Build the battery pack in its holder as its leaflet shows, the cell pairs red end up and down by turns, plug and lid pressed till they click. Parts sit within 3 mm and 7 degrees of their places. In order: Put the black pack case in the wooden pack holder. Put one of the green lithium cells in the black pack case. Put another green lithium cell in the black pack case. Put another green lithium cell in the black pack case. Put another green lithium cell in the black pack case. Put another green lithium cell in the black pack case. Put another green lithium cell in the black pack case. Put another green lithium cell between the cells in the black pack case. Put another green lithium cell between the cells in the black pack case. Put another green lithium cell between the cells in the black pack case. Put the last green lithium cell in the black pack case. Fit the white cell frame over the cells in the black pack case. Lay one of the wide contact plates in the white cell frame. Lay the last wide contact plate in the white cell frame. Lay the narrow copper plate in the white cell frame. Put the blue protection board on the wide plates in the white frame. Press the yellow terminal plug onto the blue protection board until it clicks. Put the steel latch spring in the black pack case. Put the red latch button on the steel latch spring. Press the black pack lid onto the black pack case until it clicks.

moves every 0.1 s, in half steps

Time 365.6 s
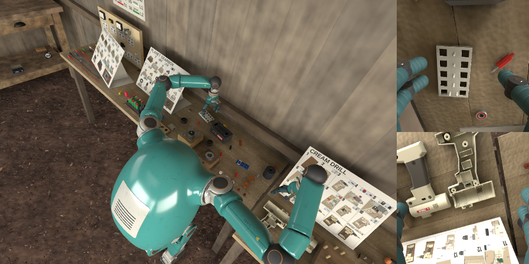C547 R618714354500600500447500585126t500425646i512574647m488574647e584688295 L545751528501600501418502442082t500550646i512451647m488451647e471700523

Le496494501
L500500500
L500498500500502500500
hold
hold
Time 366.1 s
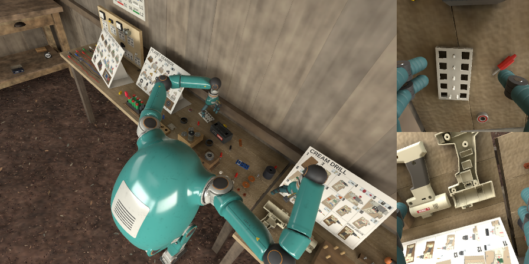C547 R618714354500600500447500585126t500425646i512574647m488574647e584688295 L545752528501600501418502443082t500550646i512451647m488451647e471699523

hold
hold
hold
L498500501
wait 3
L497518510
L496536521
